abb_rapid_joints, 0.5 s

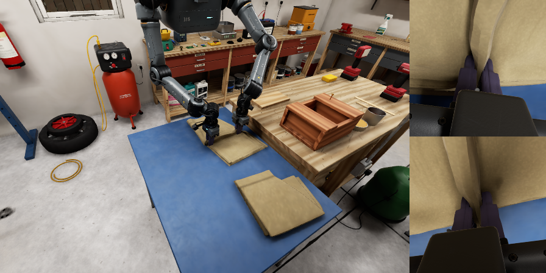R joints 11 4 -18 72 -38 -79 -36, 445 -121 18, 0 1 -100, 100 1 0, 12. L joints 54 14 -96 63 -59 -24 45, 444 81 18, 0 0 -100, -100 -1 0, 9. Torso joints 599. Base. Camera 1084 -565 747, -63 40 -66, 51 86 4
T_ROB_R: MoveAbsJ [11.1,3.6,-18.0,71.7,-38.3,-78.6,-35.8], vmax, fine, tool0;
T_ROB_R: g_MoveTo 12.5;
T_ROB_L: MoveAbsJ [54.0,13.8,-96.3,62.9,-59.4,-23.8,45.2], vmax, fine, tool0;
T_ROB_L: g_MoveTo 9.2;
Set_torso [599.3];
Set_base [0.0,0.0,0.0];

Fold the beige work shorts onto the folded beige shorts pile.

T_ROB_R: MoveAbsJ [9.6,2.0,-14.5,76.5,-41.2,-83.8,-35.6], vmax, fine, tool0;
T_ROB_R: g_MoveTo 5.7;
T_ROB_L: MoveAbsJ [55.5,16.1,-94.9,68.5,-62.7,-25.2,48.4], vmax, fine, tool0;
T_ROB_L: g_MoveTo 4.6;
Set_base [0.0,0.1,0.0];
